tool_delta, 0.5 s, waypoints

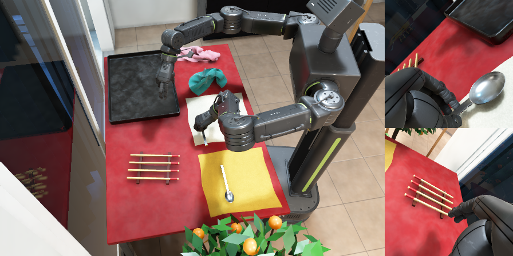R -92 945 892, 0 100 0, -35 0 -94, 81, tips 13 -11 103, 20 89 104, 5 90 105, -8 34 55, -18 33 50. L 52 1112 814, 0 100 0, 98 0 19, 5, tips 13 -31 104, 20 -49 105, 5 -49 105, -8 -34 48, -18 -34 43. Base. Camera 1161, 1 81 59, 100 -1 0

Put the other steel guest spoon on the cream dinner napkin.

R500499500500499500500t500500500i500500500m500500500r500500500l501500501 L569535514500500500495t502484494i499508497m500508496r500500500l500500500
